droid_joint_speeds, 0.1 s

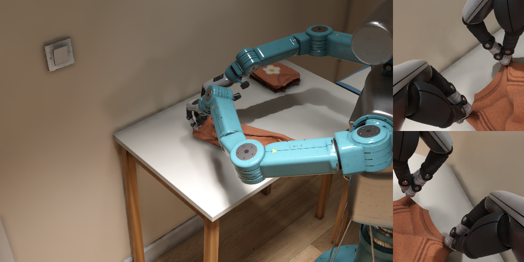R joints 96 24 -88 80 58 -53 49, 676 -56 58, 4 12 -99, 95 30 8, 0, tips 13 46 123, 21 46 124, 1 52 126. L joints 87 23 -72 80 51 -61 42, 673 52 59, 4 -12 -99, -95 31 -7, 0, tips 14 -46 123, 22 -48 125, 4 -44 124. Torso joints 181. Base. Camera 59 1313 1097, 35 -71 -60, -90 -44 0

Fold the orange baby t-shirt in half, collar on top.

[0.00, 0.04, -0.02, 0.10, -0.14, -0.01, 0.10, 1.00, 0.000, 0.000, 0.000, 0.000, 0.000, 0.000, 0.000, 0.000, 0.000, -0.02, 0.04, -0.02, 0.10, -0.15, 0.03, 0.07, 1.00, 0.000, 0.000, 0.000, 0.000, 0.000, 0.000, 0.000, 0.000, 0.000, 0.000, 0.000, 0.000, 0.00]
